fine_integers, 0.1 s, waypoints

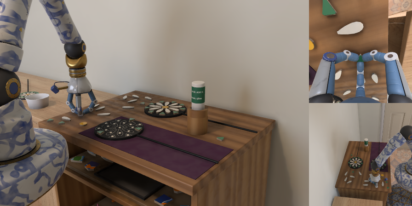R 410 163 -1, -1 0 -100, 70 72 0, 10, tips 0 -13 132, 12 7 132, -11 6 132. Base. Camera -233 -760 391, 72 62 -31, 65 -76 -3
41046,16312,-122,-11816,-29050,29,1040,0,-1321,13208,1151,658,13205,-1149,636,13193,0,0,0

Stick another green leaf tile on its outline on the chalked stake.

41058,16298,-239,-11958,-28976,77,0,0,-862,12896,338,247,12672,-325,228,12662,25,-39,0
